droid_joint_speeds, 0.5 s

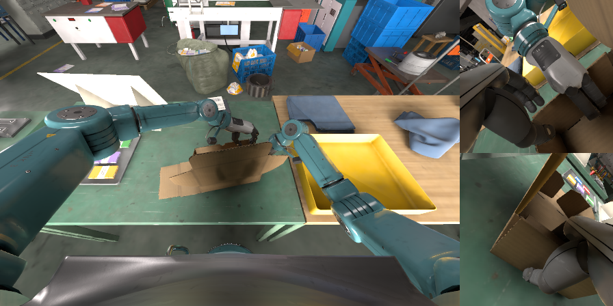R joints 35 16 -28 81 63 -86 -67, 460 -104 823, -1 2 -100, -6 100 2, 5, tips 15 38 123, 21 57 124, 4 60 124. L joints 81 14 -97 69 114 -32 -45, 523 -64 901, 3 -21 -98, -17 96 -21, 32, tips 15 -24 124, 21 -70 125, 4 -70 126. Torso joints 333. Base. Head 0 54. Camera 132 0 1378, 58 0 -81, 0 -100 0

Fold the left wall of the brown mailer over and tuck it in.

[0.00, 0.00, 0.00, -0.02, 0.00, 0.01, -0.01, 1.00, -0.001, -0.005, 0.003, 0.000, 0.006, 0.002, -0.001, 0.002, 0.003, 0.00, 0.00, 0.00, 0.00, 0.00, 0.00, 0.00, 0.67, 0.000, 0.000, 0.000, 0.000, 0.000, 0.000, 0.000, 0.000, 0.000, 0.000, 0.000, 0.000, 0.000, 0.00, 0.00]
